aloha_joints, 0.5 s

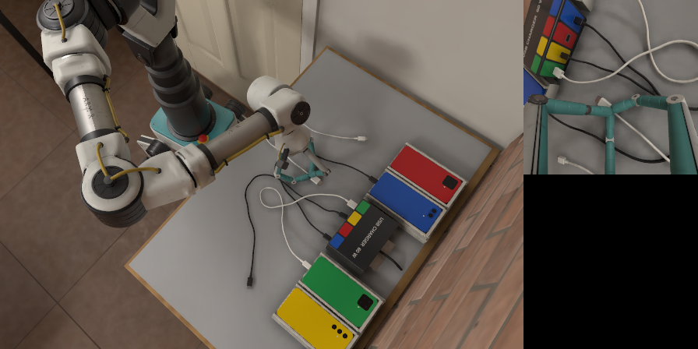R joints 97 42 -100 111 -121 78 85, 596 -134 -15, 46 -9 -88, -87 16 -47, 0, tips 0 -4 164, 8 2 167, -6 2 167. Torso joints 265. Camera 718 -477 955, -24 28 -93, 85 52 -6
[1.701, 0.738, -1.743, 1.936, -2.112, 1.353, 1.482, 0.00, 0.000, -0.004, 0.164, 0.008, 0.002, 0.167, -0.006, 0.002, 0.167, 0.265]

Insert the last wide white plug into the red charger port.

[1.704, 0.738, -1.741, 1.936, -2.110, 1.358, 1.479, 0.01, 0.000, 0.005, 0.160, -0.007, -0.004, 0.158, 0.008, -0.004, 0.158, 0.264]
